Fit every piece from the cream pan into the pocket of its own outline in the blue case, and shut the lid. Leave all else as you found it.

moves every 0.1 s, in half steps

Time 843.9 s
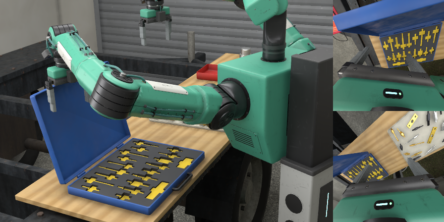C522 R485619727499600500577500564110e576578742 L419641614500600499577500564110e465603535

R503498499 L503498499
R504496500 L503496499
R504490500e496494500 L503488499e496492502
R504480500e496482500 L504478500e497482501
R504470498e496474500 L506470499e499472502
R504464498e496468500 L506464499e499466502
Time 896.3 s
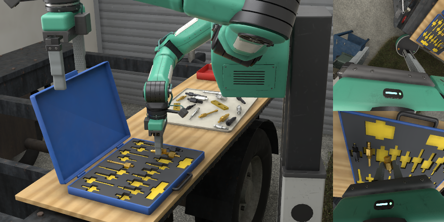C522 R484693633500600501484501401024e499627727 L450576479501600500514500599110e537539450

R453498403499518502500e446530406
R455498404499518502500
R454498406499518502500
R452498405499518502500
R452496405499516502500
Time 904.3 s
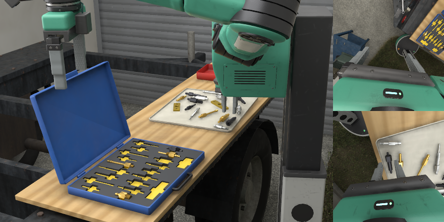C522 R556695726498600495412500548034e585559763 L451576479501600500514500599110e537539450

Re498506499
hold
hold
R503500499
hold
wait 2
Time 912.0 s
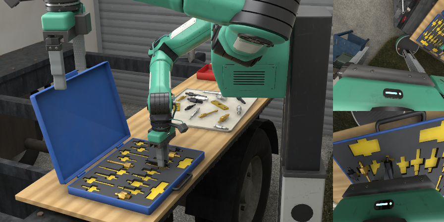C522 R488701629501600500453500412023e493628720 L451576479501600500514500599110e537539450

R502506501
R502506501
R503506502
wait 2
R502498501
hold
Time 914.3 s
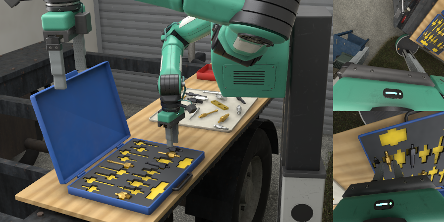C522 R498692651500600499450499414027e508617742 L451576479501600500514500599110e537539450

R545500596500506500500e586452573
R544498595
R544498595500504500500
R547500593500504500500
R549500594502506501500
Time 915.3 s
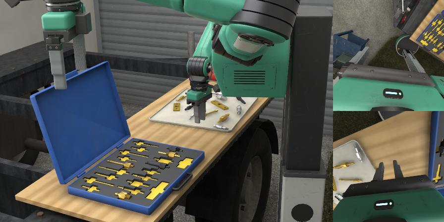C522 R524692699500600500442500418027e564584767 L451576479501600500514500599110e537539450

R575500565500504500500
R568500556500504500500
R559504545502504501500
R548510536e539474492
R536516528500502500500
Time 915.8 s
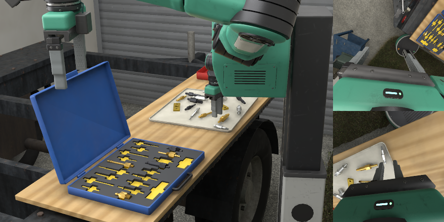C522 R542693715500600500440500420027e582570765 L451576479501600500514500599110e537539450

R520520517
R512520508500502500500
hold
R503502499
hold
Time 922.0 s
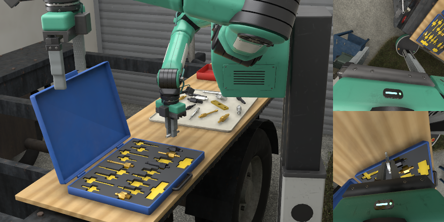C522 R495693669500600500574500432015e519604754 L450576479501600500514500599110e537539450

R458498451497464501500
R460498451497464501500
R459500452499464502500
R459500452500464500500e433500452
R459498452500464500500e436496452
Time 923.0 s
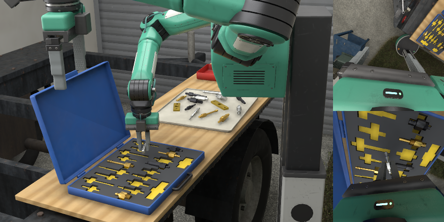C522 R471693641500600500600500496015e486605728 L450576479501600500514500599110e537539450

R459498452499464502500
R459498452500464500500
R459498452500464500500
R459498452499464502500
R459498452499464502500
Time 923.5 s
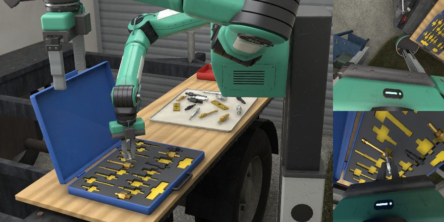C522 R459693627500600500595500531015e476604713 L450576479501600500514500599110e537539450

R459498452500464500500
R458498454498464499500
R458498451497464501500
R458498451499464502500
R459498452499464502500
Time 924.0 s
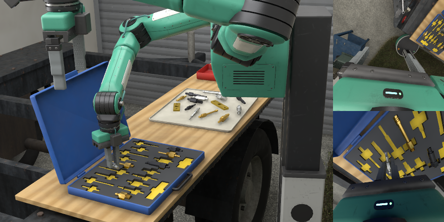C522 R446693613500600500579500562015e469602698 L450576479501600500514500599110e537539450

R459498452500464500500
R461498453500464500500
R461500453499466502500
R464502460499470502500
R470506466499472502500
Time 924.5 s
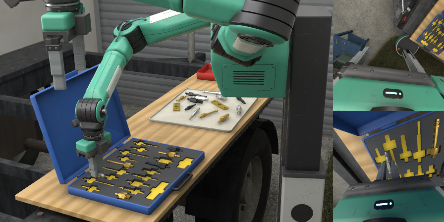C522 R436694602501600500558500582015e465603683 L450576479501600500514500599110e537539450

R477512473499478502500
R486516481500484500500
R493518488500490500500
R496516495
R500510500
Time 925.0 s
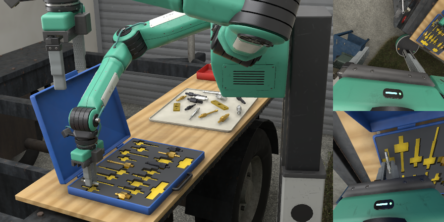C522 R432699596501600500546500589015e465606675 L450576479501600500514500599110e537539450

hold
hold
hold
hold
hold
R503496502
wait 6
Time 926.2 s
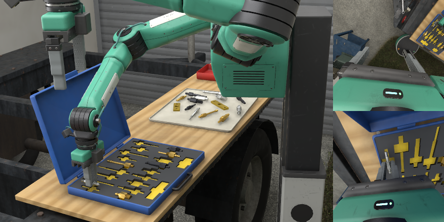C522 R432699596500600500546500589015e465606675 L450576479501600500514500599110e537539450

R501504503501500503500
R501508503
R503508502
R502506501
R502506501
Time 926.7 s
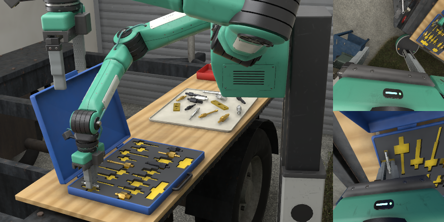C522 R432701597499600500546500589015e465607675 L450576479501600500514500599110e537539450

R503504499
R503502499
R502502501
hold
hold
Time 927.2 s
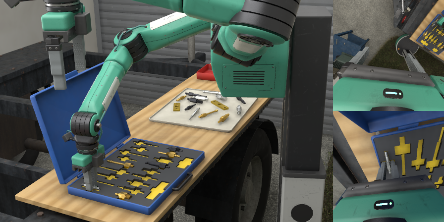C522 R432702596499600500546500589015e465608674 L450576479501600500514500599110e537539450

hold
R503498502500498500510
R503498502500498500505
hold
hold
hold
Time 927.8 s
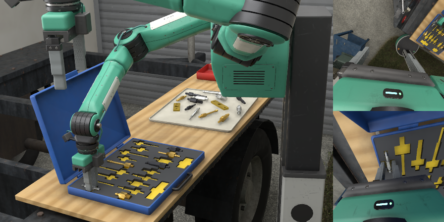C522 R432702597500600500545500589020e465608674 L451576479501600500514500599110e537539450

hold
hold
R502484504
R506468506500502500513
R515456517500508500500
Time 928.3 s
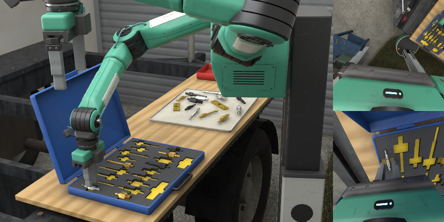C522 R432699597499600500546500589020e465606675 L450576479501600500514500599110e537539450

R527452532500516500500
R543464552500520500500
R560482570500524500500
R569494581500526500500e516488582
R571498582500526500500e521488582
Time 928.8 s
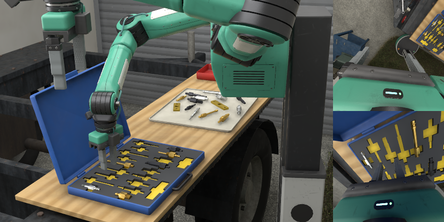C522 R446692614499600500565501576033e467600694 L451576479501600500514500599110e537539450

R573498583500526500500
R571498582501526498500
R571498582501526498500
R571500582501526498500
R572500584498528499500
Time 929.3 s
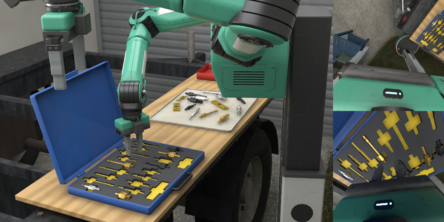C522 R466692637499600500582500558033e477599718 L450576479501600500514500599110e537540450

R571500582498526499500
R573500583501526498500
R571498582501526498500
R569498581500526500500e572490573
R572500584500528500500e580488571
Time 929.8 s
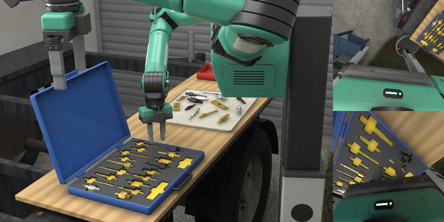C522 R483692657500600500593500537033e495598741 L450576479501600500514500599110e537539450

R571500582500526500500
R571500582501526498500
R569498581501526498500
R571500582500526500500
R571500582500526500500e617468552
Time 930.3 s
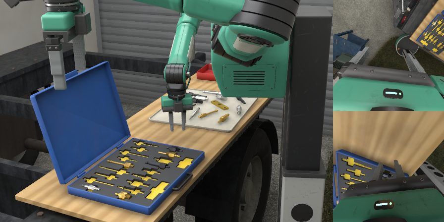C522 R504692682500600500600500510033e524594759 L450576479501600500514500599110e537540450

R569498581500526500500e625472538
R571498582500528500500e637470531
R571500582500526500500
R570500583502526501500
R569498581503526499500
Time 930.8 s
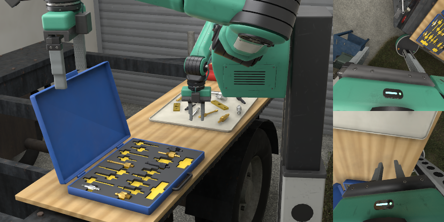C522 R523692705499600500599501484033e561583767 L451575479501600500514500599110e537540450

R569498581501526498500
R569500581500526500500
R569500581500528500500
R567500577500526500500
R560500570500522500500
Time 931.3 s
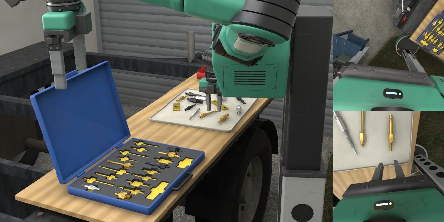C522 R542692727500600500592500460033e590568762 L451576479501600500514500599110e537540450

R552502560500520500500e555466478
R542508549500516500500e537480483
R534514539500514500500e518492490
R523516524501510498500
R511516512500506500500
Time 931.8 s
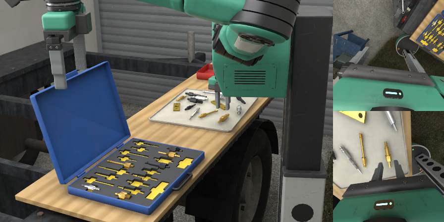C522 R550695738500600500586500448033e599563759 L451576479501600500514500599110e537539450

R505510503
R503504499
hold
hold
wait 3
R501500498
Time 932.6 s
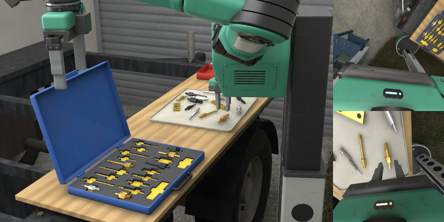C522 R551696738500600500585500448033e598564759 L451576479501600500514500599110e537539450

hold
hold
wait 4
R502516501
R503534499e460516517
R503538499e452518519
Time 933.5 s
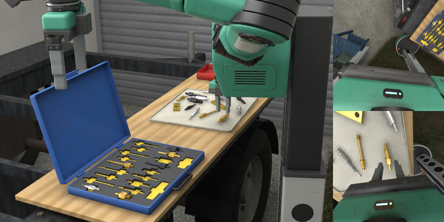C522 R551700737500600500585500448033e593566761 L451576479501600500514500599110e537539450

R503534499e457520515
R501526498e469516511
R503518499e477514506
R503508499
hold
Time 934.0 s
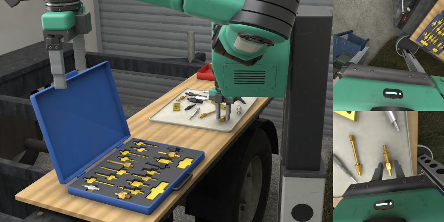C522 R551707737500600500585500448033e586570764 L451576479501600500514500599110e537539450

hold
R500498500500500500467
hold
R503500499
hold
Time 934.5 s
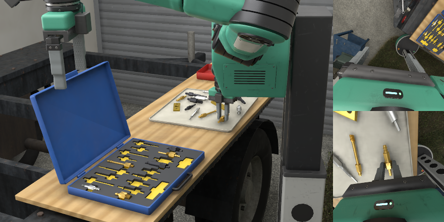C522 R550707737500600500585500448022e586570764 L451576479501600500514500599110e537539450

hold
hold
R503484499
R501468498
R495450492500494500500
R486440481500484500500
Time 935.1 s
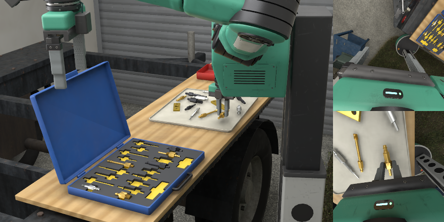C522 R550700737500600500586500450022e590566762 L451575479501600500514500599110e537539450

R468452458500476500500
R451470435500470500500
R438486422500468500500
R436496416500466500500
R434500414499466502500
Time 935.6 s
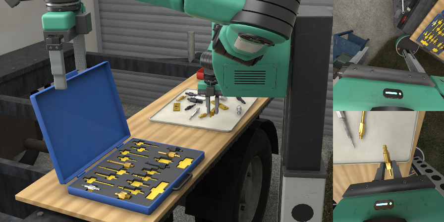C522 R536693719500600500597500476022e582571765 L451576479501600500514500599110e537539450

R437500414499466502500
R438498415500468500500
R439498410500466500500
R442498413500466500500e384564492
R444500409499466502500
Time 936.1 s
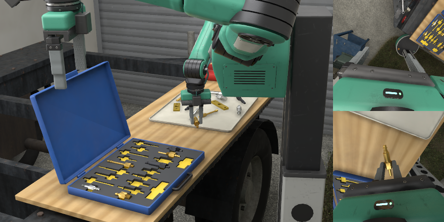C522 R520693697500600500600500505022e553590766 L451576479501600500514500599110e537540450

R444498409499468502500
R448498407500468500500
R450498408500466500500
R451500406500466500500e379544441
R452500405500466500500e381538430
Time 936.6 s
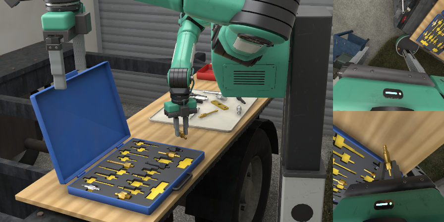C522 R505693671500600500593500536022e520606754 L450576479501600500514500599110e537539450

R454498406499468502500e391532425
R452498405499466502500
R453498407500466500500
R454498409500468500500
R454500406497468501500
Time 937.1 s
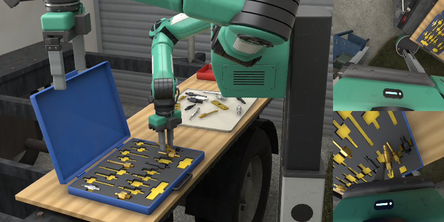C522 R490693642500600501575499566022e492613731 L450576479501600500514500599110e537540450

R453498407497466501500
R455498411499468502500
R459500419499472502500
R465502430500474500500
R472508444500480500500
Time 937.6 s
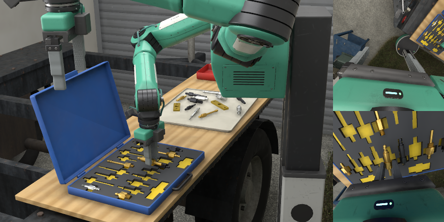C522 R478694618500600501553499585022e477614707 L450576479501600500514500599110e537540450

R479514458499484502500
R491518477
R497518491
R501510498
R502502501
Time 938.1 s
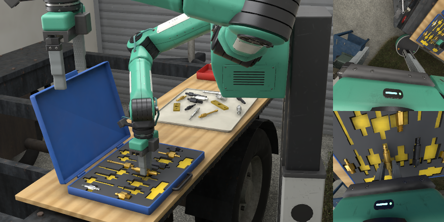C522 R474698611500600500546500589022e475617700 L451576479501600500514500599110e537540450

hold
hold
hold
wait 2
R502496504
hold
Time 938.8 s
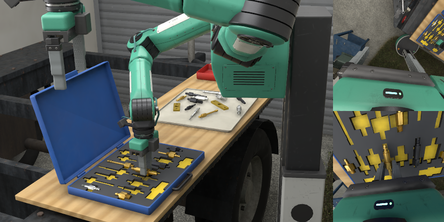C522 R474698612500600500547500589022e475617700 L450576479501600500514500599110e537540450

R503498502
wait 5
R503502499500498500500
R501508498501498503500
R502510501
R503508502
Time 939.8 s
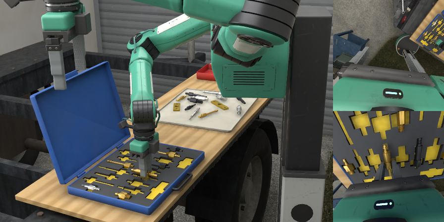C522 R474700611499600501546500589022e475617700 L450576479501600500514500599110e537540450

R502506501
R502506501
R502506501
R502506501
hold
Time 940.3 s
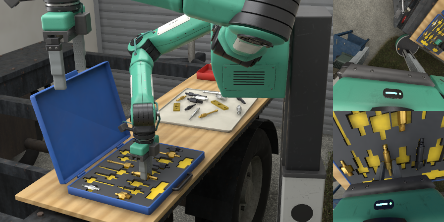C522 R474703611499600501546500589022e475619699 L450576479501600500514500599110e537540450

hold
hold
R502498504500500500510
R502498504500500500505
R502498501
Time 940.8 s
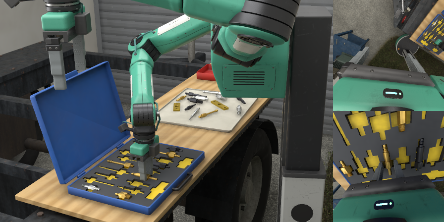C522 R474703611499600501546500589027e476619699 L450576479501600500514500599110e537540450

hold
hold
hold
R502484504
R503468507500502500500
R505458518500506500500
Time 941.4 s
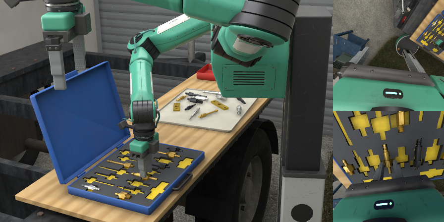C522 R474699612499600501546500589027e475617700 L450576479501600500514500599110e537540450

R510454535500510500513
R514464564500514500500
R516482586500518500500
R519492600500520500500
R521496604498520499500e552474593
